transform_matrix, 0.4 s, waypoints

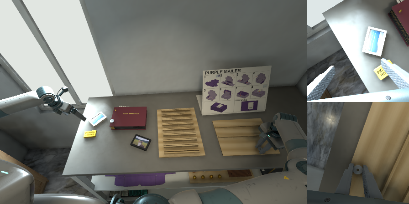R 439 -815 24, -1 0 -100, 98 19 -1, 24. L 671 261 113, 23 -10 -97, -39 -92 0, 128. Base. Camera 32 -274 907, 67 4 -74, -2 -100 -6
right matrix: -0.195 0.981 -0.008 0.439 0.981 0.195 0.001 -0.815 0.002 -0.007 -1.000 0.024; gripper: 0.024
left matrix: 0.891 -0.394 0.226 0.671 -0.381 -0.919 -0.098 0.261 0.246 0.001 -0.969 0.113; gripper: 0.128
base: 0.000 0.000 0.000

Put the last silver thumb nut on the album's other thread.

right matrix: -0.387 0.922 -0.010 0.441 0.922 0.387 0.000 -0.809 0.004 -0.009 -1.000 0.068; gripper: 0.000
left matrix: 0.891 -0.394 0.226 0.671 -0.382 -0.919 -0.098 0.261 0.246 0.001 -0.969 0.113
